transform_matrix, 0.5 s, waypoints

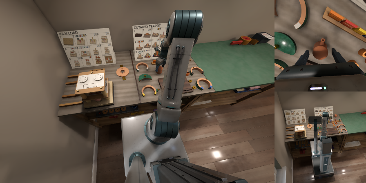R 557 -167 893, 0 0 -100, 52 -86 0, 78. Base. Camera -9 138 1493, 51 -9 -86, -17 -99 0
matrix: 0.856 0.517 -0.004 0.557 0.517 -0.856 -0.005 -0.167 -0.006 0.002 -1.000 0.893; gripper: 0.078
base: 0.000 0.000 0.000

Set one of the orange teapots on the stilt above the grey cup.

matrix: 0.856 0.517 -0.002 0.556 0.517 -0.856 -0.005 -0.167 -0.005 0.003 -1.000 0.881
